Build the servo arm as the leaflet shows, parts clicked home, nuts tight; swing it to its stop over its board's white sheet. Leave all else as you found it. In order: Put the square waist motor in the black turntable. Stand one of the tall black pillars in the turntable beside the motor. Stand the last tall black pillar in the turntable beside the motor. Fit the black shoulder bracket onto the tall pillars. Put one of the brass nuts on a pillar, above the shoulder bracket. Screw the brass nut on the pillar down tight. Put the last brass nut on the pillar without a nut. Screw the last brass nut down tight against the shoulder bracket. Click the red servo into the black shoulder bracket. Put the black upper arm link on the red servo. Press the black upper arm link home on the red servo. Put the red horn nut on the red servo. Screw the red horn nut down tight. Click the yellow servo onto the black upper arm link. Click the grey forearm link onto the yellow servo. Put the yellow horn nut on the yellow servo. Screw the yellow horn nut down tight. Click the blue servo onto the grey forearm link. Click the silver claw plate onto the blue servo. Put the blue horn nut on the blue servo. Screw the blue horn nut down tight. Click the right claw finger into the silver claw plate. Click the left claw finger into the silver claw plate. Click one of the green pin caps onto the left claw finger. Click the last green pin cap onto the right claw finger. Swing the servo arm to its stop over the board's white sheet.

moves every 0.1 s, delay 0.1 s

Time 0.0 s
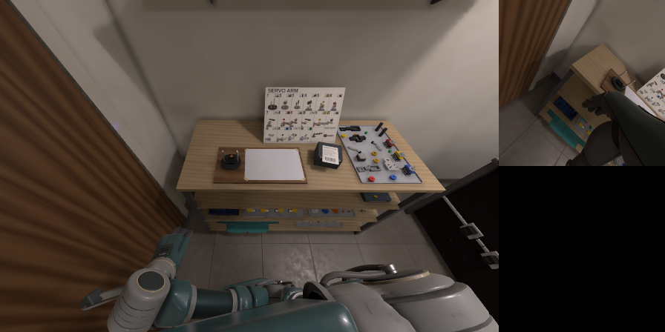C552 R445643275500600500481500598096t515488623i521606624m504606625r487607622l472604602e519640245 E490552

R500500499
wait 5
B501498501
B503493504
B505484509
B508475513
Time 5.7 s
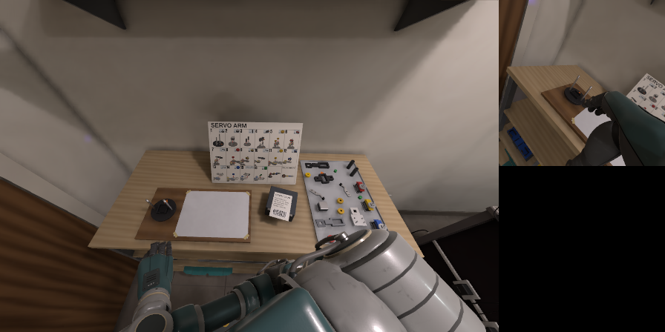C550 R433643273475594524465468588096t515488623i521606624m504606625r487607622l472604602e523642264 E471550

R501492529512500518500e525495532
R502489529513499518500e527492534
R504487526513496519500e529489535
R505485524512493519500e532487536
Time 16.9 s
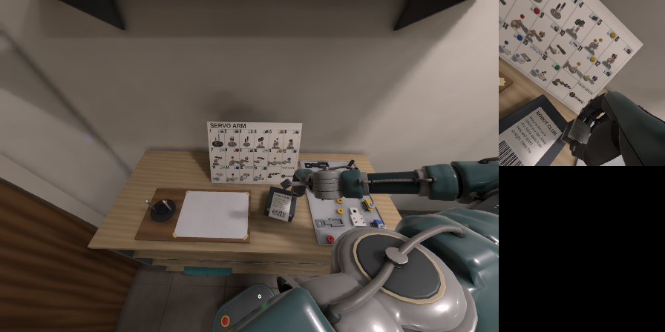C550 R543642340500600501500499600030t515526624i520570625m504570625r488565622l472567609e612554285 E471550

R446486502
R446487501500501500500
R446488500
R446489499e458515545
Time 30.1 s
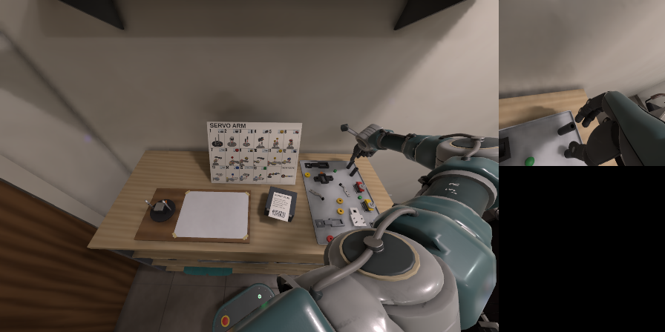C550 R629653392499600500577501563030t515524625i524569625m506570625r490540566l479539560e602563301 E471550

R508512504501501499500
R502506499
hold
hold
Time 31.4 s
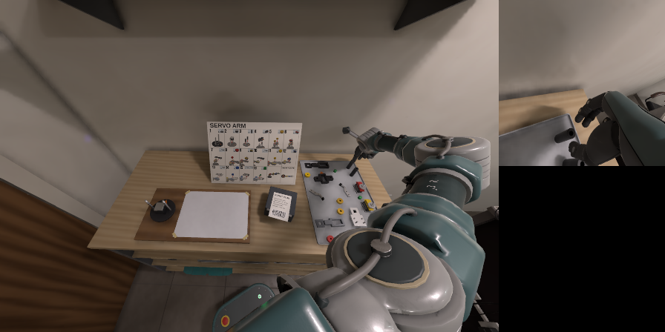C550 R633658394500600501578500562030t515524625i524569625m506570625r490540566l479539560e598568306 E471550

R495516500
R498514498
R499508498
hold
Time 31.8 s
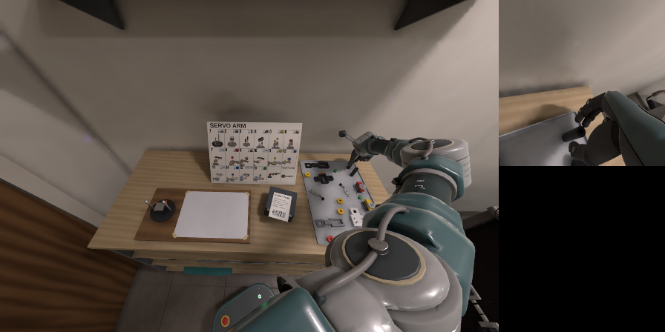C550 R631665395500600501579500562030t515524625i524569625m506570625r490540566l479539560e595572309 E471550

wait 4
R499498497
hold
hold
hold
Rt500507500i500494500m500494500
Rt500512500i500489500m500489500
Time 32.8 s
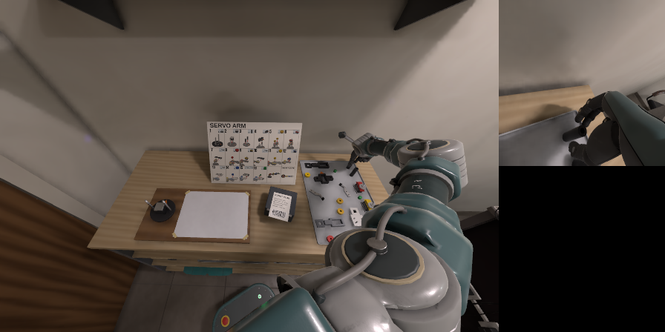C550 R632665395500600501579500562030t515524625i524569625m506569625r490540566l479539560e595572309 E471550

Rt500504499i500498499m500498499
Rt500508498i499496499m500496499r500501498l500501498
Rt500503500i500496500m500496500r500500501l500501500
Rt500502500i500498500m500498500r500500501
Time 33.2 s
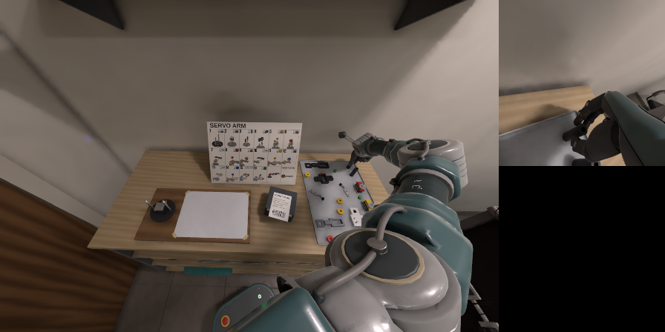C550 R632665395500600501579500562016t515532624i524563625m506564625r490540565l479539559e595572309 E471550

Rt501505498i500497499m500498499r500500499l500500499
Rt501511496i499497498m500497498r500500497l500500497
R498497498
R498495498i499496499r500500497l501501498
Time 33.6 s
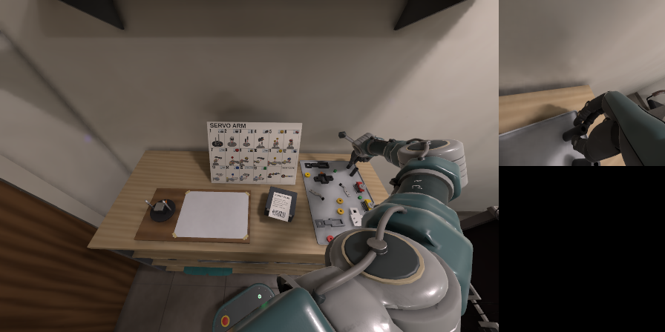C550 R632665395500600501579500562011t515535623i524561625m506561625r490540564l479540558e595572309 E471550

R499490498t501508498i499495499r500500497l501501498
R499484497m500496498l501501498
R499484497r500500497l500500498
R499491498
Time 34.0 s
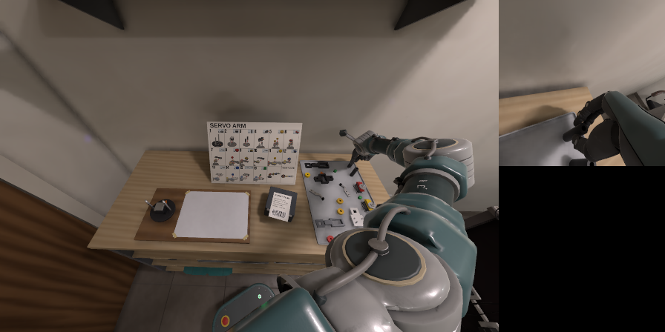C550 R632661394500600501579500562011t515536623i524561625m507561625r490540561l479541555e597570308 E471550

Rm499495499r500501497l500500498
hold
R498499498
R492494494500499500500t502509497i499495498r499501498l500501498
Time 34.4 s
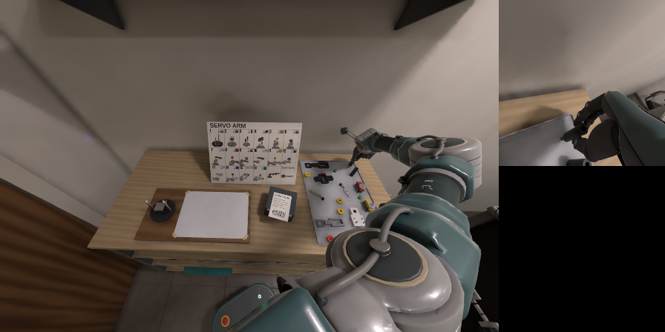C550 R632659395500600501579500562010t515535624i524560625m506560625r490541558l479541553e597569307 E471550

R481485489500497500500
R469481484500495500500
R459482480500493500500r500502499
R453484478500491500500
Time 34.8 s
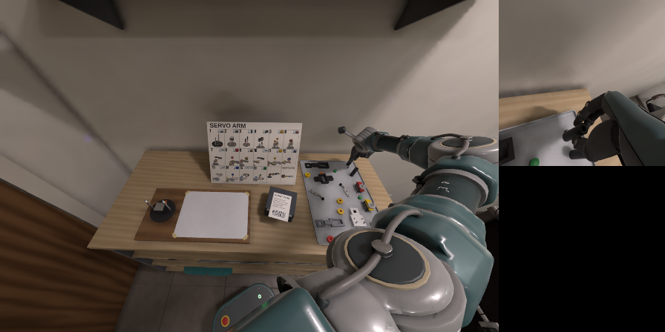C550 R624654391500600501576499565010t515536623i524560625m506560625r490541556l478542551e602563302 E471550

R450486478500490500500
R449488478500490500500
R449489478500491501500
R449490479500491501500
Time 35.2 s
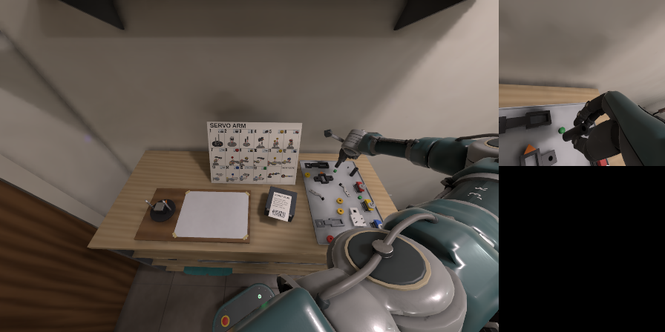C550 R604648383501600502566498575010t515536623i524561625m506560625r490543556l478542551e607557294 E471550

R449490480500490500500
R449491480500490500500
R448491480500490500500
R448492480500490500500
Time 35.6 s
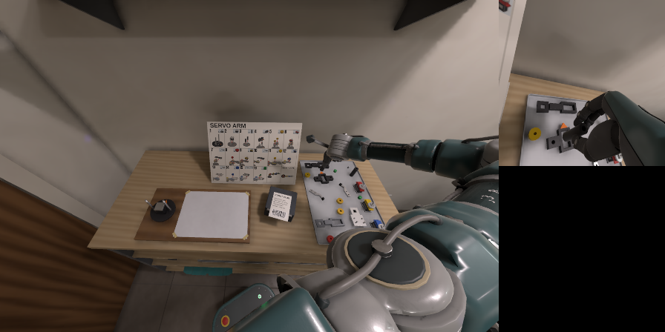C550 R579643373501600503553497585010t515536623i524561625m506560625r490543556l478542551e608555292 E471550

R448492481500490500500
R448492482500490501500
R447492482500490501500
R447492482500490500500
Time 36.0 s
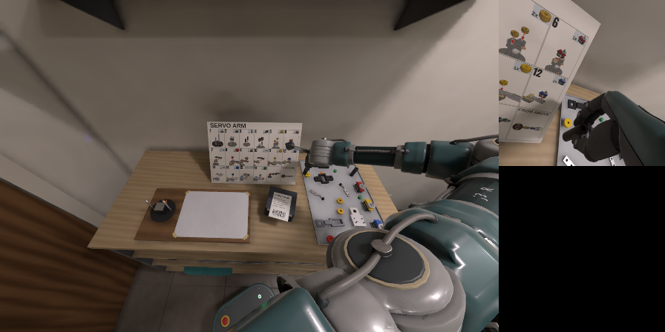C550 R559640366501600503541497591010t515536623i524561625m506560625r490543556l478542551e607557295 E471550

R447493482500490500500
R447493483500490500500
R448493483500490500500e482513524
R447493483501490500500
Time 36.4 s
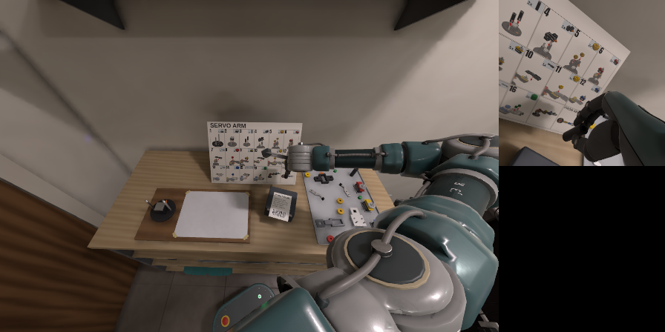C550 R536637359501600504527496596010t515536623i524561625m506560625r490543556l478542551e602563303 E471550

R447492484501490500500
R447494484500490500500
R447494485500490500500
R447495485501490500500e466515526
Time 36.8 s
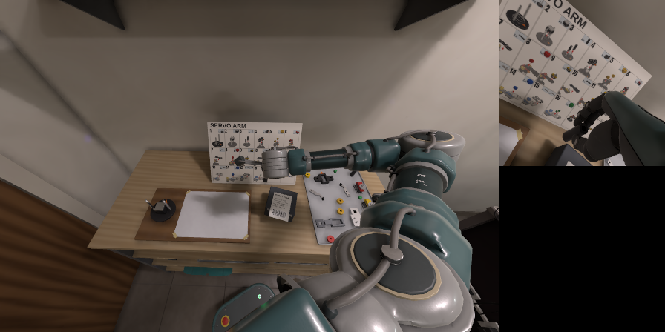C550 R513635352500600504513496599010t515536623i524561625m506560625r490543556l478542551e590570315 E471550

R447494485501490501500e461511525
R447494485500490501500
R447495485500490500500
R447495486501489500500t500508498i499494499
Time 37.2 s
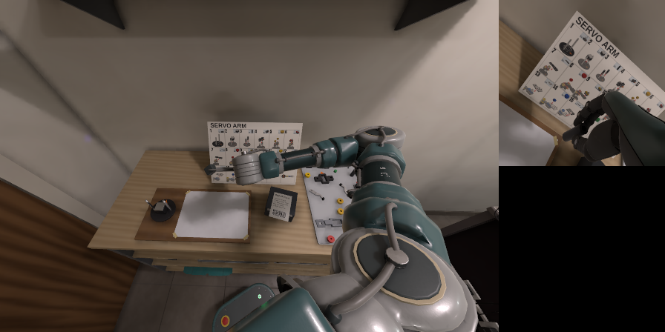C550 R487632346499600505495495600010t515536623i524561625m506560625r490543556l478542551e568578329 E471550

R446495487501489500500e455506516
R446495487501490501500
R447496487501490501500
R447496488501490501500t502509497
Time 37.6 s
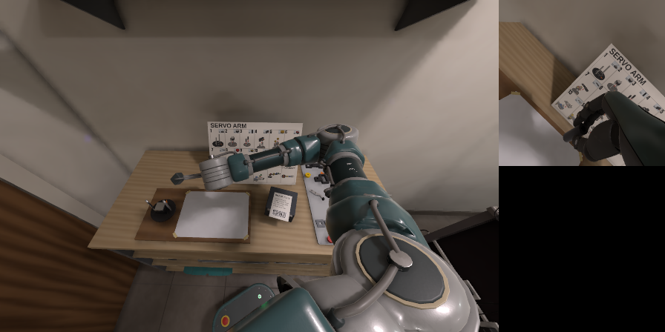C550 R467631341498600506482494598010t514535624i524560625m506560625r490543556l478542551e552580333 E471550

R446496488501490501500e454501505
R446496489500490500500e455498503
R446497489500489500500e456500499
R446498489501489501500e457501496
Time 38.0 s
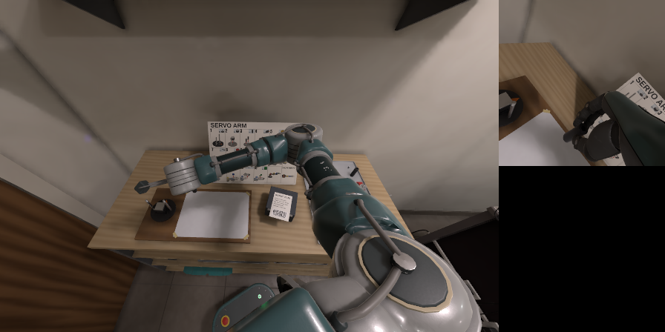C550 R443629336498600506467494594010t514535624i524560625m506560625r490543556l478542551e532581335 E471550

R446499490501490501500e458500494
R446500491501490501500e459499492
R446501492501489502500e460499490
R450503493501490502500e462500488
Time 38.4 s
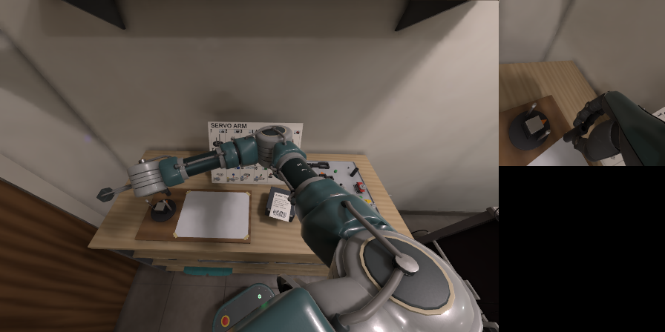C550 R420629332497600506452493588010t514535624i524560625m506560625r490543556l478542551e513581333 E471550

R456505494501491501500
R466510495501493501500
R478515497500496501500
R490514499500498501500
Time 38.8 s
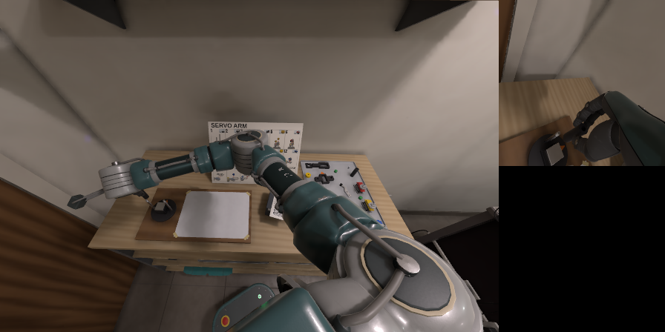C550 R400632330495600506441492580010t514535624i524560625m506560625r490543556l478542551e499582327 E471550

R497507500
hold
hold
hold
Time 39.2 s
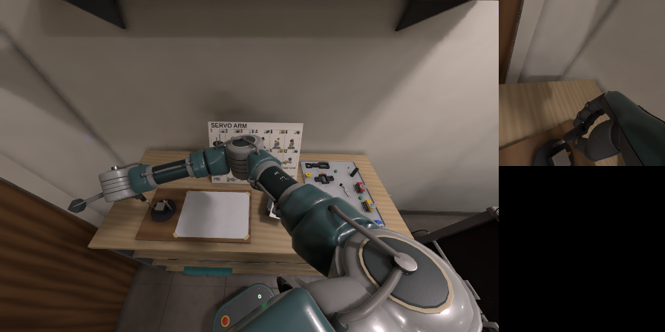C550 R397635330494600506440492579010t514535624i524560625m506560625r490543556l478542551e497584326 E471550

Rt503509498i499494498
R501501499
R502501500
Rt502506498i499496498m501498499
hold
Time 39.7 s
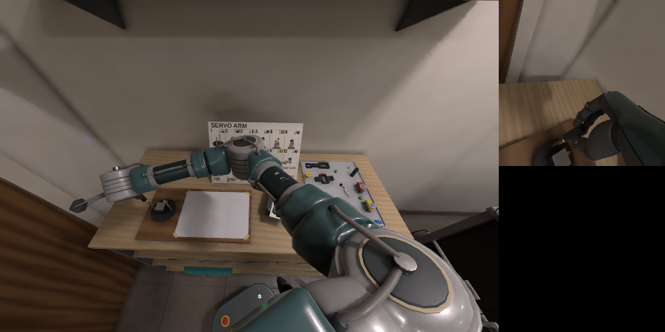C550 R398636330494600506440492579010t515535624i524560625m506559625r490543556l478542551e497584326 E471550

hold
Ri499496499m500498499
R500500498500500499500
R500501498500500498500
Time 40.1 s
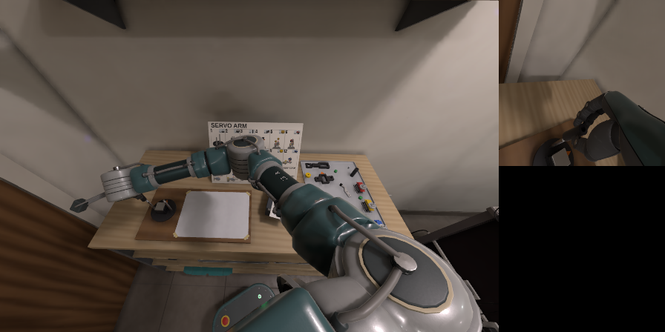C550 R398636331494600506440492579011t515535624i524560625m507560625r490543556l478542551e497584326 E471550

R499502499500500497500
R499503499
R500503499
R501504499
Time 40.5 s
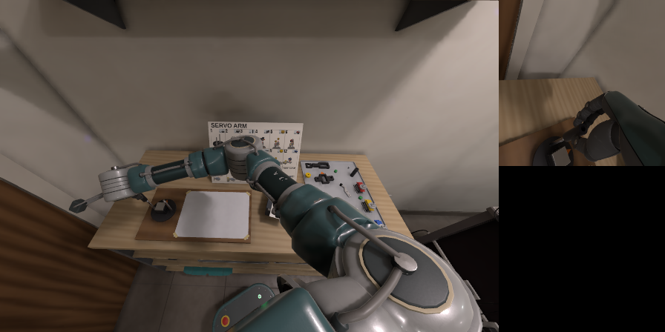C550 R398637330497600505440494579010t515535624i524560625m506560625r490543556l478542551e496584325 E471550

R501504499
hold
Rt501507498i499495498
Rt501508498i499494498m500497499
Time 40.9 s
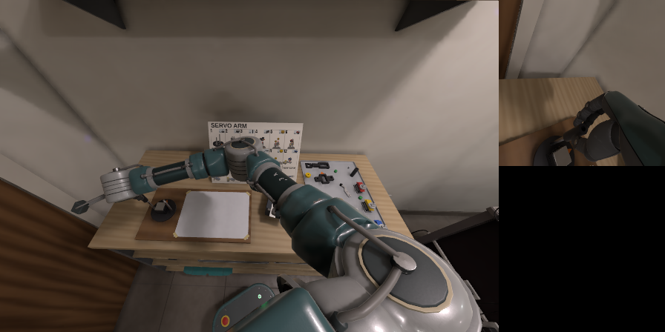C550 R398638331497600505440494579010t515535624i524560625m506560625r490543556l478542551e496584325 E471550

Rt502510497
hold
R500501500
hold
R499501499
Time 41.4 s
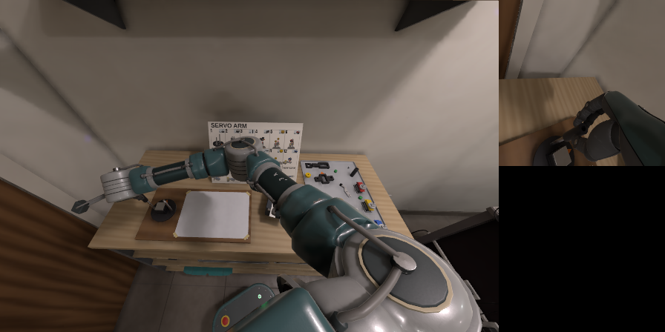C550 R398638331497600505440494579010t516535624i524560625m506560625r490543556l478542551e496584325 E471550

hold
R499502498
R500502498
R501501498
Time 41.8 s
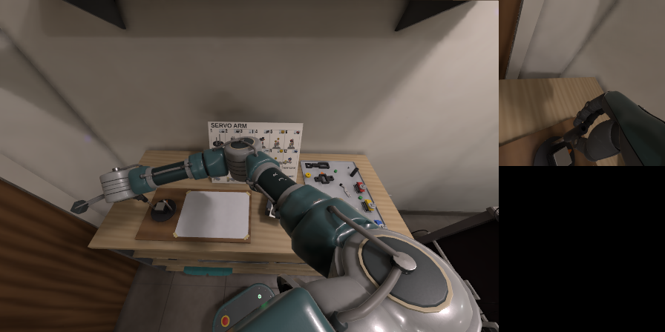C550 R397638331497600505440494579010t516535624i524560625m506560625r490543556l478542551e496584325 E471550

R502501498
hold
R501501499
R501501500
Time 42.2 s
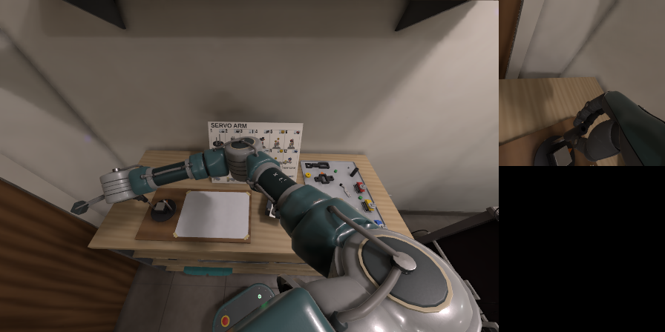C550 R398638330497600505440494579010t516535624i524560625m506560625r490543556l478542551e496585325 E471550

hold
R500501500
R499502499
hold
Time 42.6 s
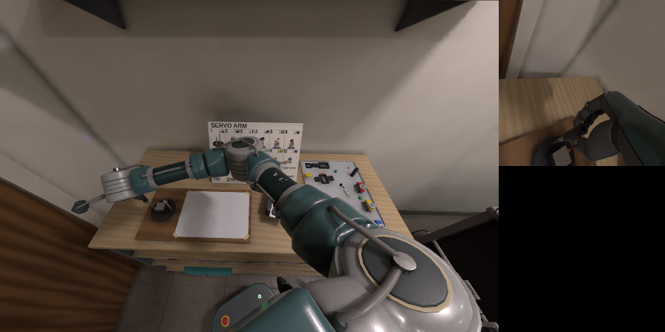C550 R398638331497600505440494579010t516535624i524560625m506560625r490543556l478542551e496585325 E471550

hold
hold
R501501500
R500501501
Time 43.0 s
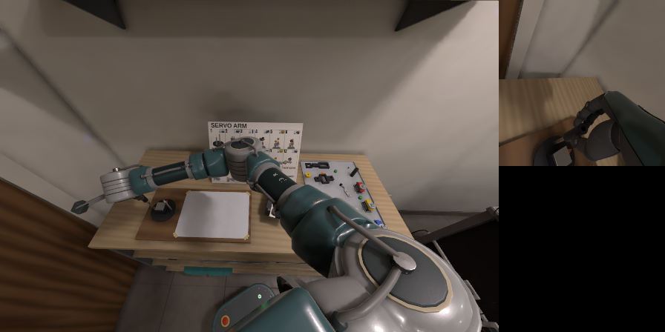C550 R398638331497600505440494579010t516535624i524560625m506560625r490543556l478542551e496585325 E471550

hold
R498502499
R499502497
hold
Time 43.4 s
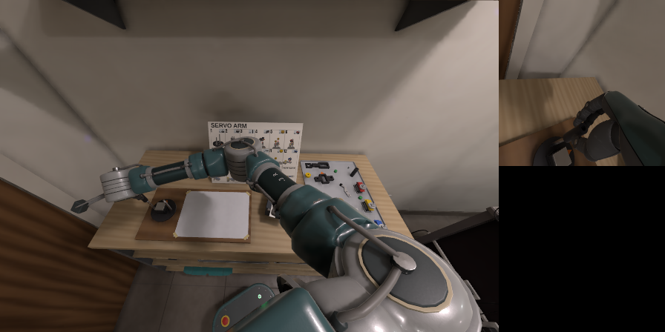C550 R397638331497600505439494579010t516535624i524560625m506560625r490543556l478542551e496585325 E471550

R501501497
R502501497
R503502499e501497502
Re501497502
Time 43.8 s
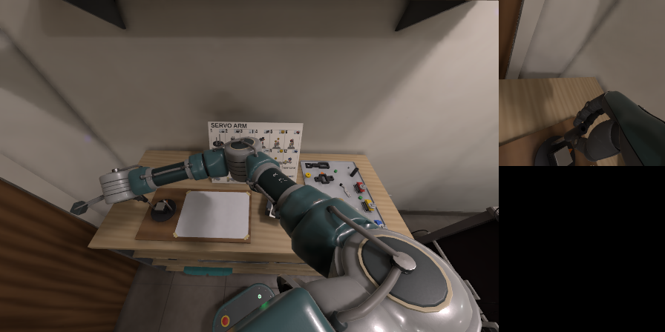C550 R398638330497600505440494579010t516535624i524560625m506560625r490543556l478542551e496585325 E471550

R502501500
R501501501
R500501500
R499502499
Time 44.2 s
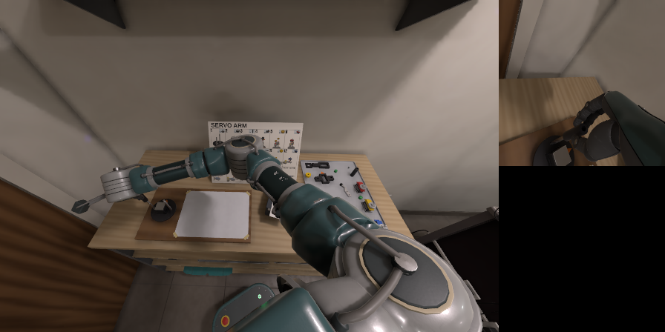C550 R398638331497600505440494579010t516535624i524560625m506560625r490543556l478542551e496583326 E471550

R499502498
hold
hold
R500499499
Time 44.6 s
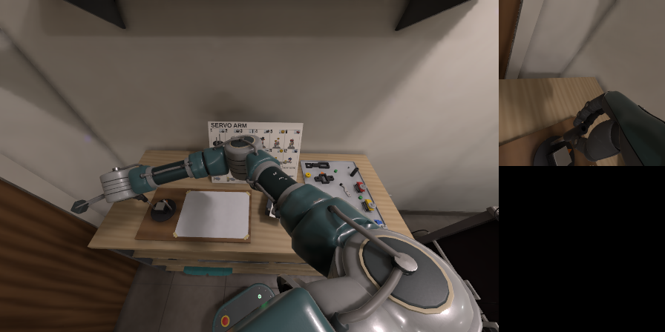C550 R398638331497600505440494579010t516535624i524560625m506560625r490543556l478542551e496584325 E471550

R500498498
R500498498t501507498m500498499
Rt501505499i499496499
hold
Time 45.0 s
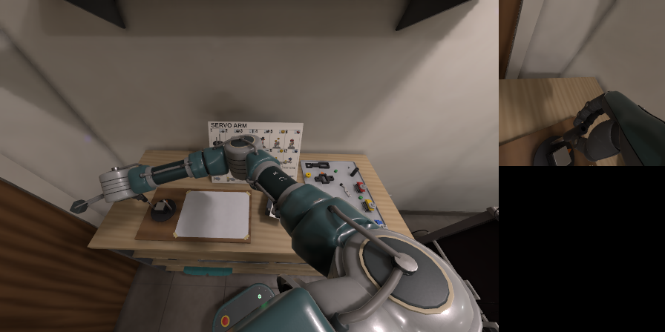C550 R398637330497600505440494579010t515535624i524560625m507560625r490543556l478542551e496583325 E471550

R500499499
Rt501507498r500500501
R500499500499500501500
R500499500499500502500
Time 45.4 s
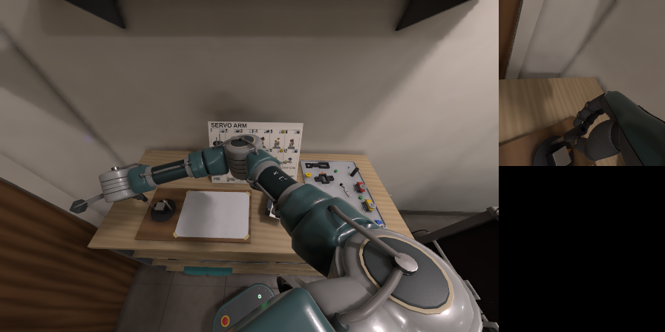C550 R398637330497600505440494579011t515535624i524560625m506560625r490543556l478542551e496583325 E471550

R500500500499500501500
hold
R500501498
R500502498
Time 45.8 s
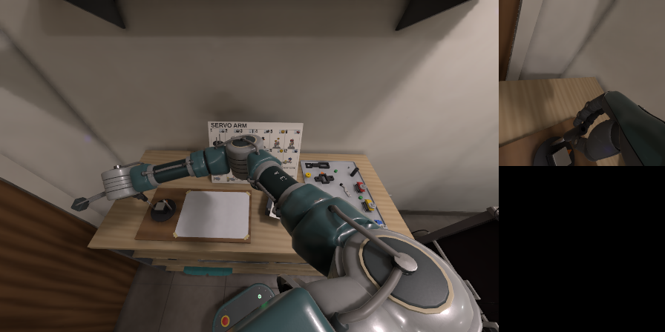C550 R398637331496600504440494580010t515535624i524560625m507560625r490543557l478542551e497584326 E471550

R500502499
R500502499
hold
hold
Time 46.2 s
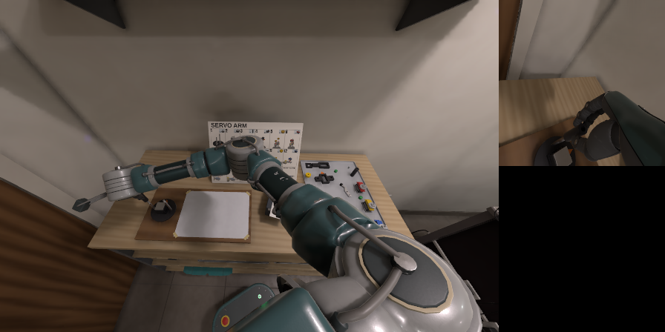C550 R398638331496600504440494580010t515535624i524560625m507560625r490543557l478542551e497584326 E471550

hold
R500502498
R500505498
R500507498t502507498i499495499r500500499
R500507499
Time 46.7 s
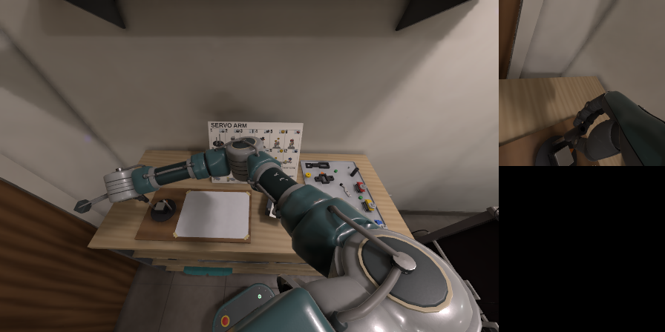C550 R398640331496600504440494580010t515535624i524560625m507560625r490543556l478542551e497585325 E471550

hold
Rt502508498i498495498
hold
hold
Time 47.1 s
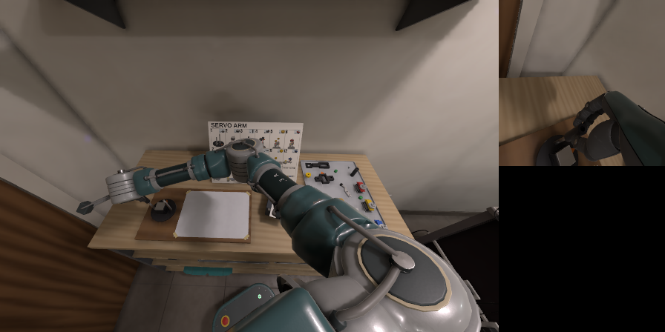C550 R398641331496600504440494580010t515535624i523560625m506560625r490543556l478542551e497586325 E471550

R500507498
R500515498
R500521498
R500524498
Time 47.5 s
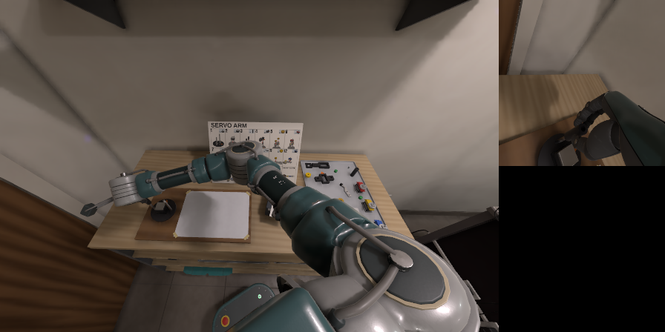C550 R398647331496600504440494580010t515536624i523561625m506561625r490543556l478542551e497589324 E471550

R500525498t502509497i499493498m500496499e498510494
R500522497e498507495
R500517497
R500512497
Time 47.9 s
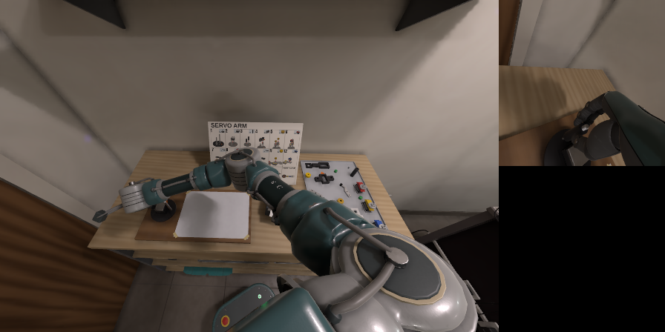C550 R398655331496600504440494580010t515537624i523561625m506561625r490543556l478542551e496592322 E471550

R499507497
hold
hold
hold
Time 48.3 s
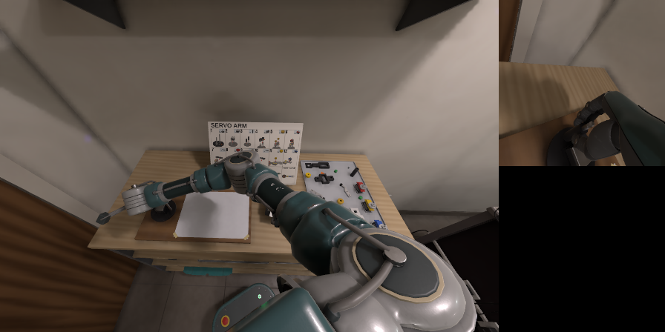C550 R398658331496600504440494580010t515536624i523561625m506561625r490543556l478542551e496593321 E471550

Rt501504499i499496499m500498499
Rt501500500i500499500m500499500
Rt500499500i500501500m500501500
Rt500498500i500502500m500502500
Rt500498500i500503500m500502500
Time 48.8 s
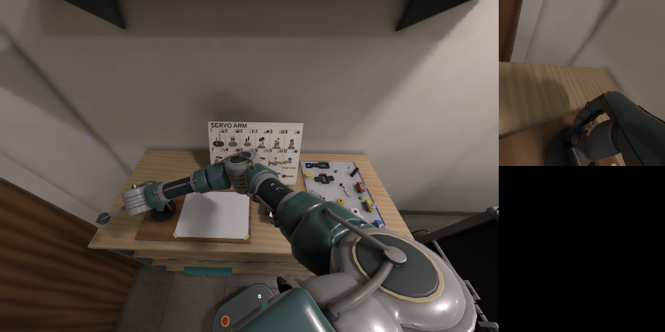C550 R398658331496600504440494580012t515535624i523562626m506563626r490543556l478542551e496594321 E471550

Rt500497500i500503500m500502500
Rt500491500i500507500m500507499r500499504l500499503
Ri500505500m500507499
Rt500493500m500505499r500498507l501498506
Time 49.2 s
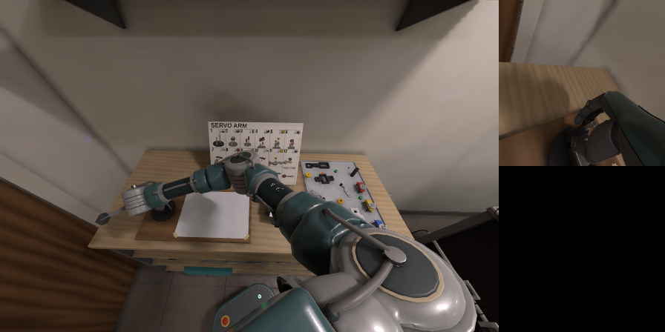C550 R398658331496600504440494580023t515530624i523567626m506568625r490542558l478541552e496594321 E471550

Rm500501500l500499503
R500495500m500498500r500500503
R500487500r500500502l500500502
R501478499r500500502
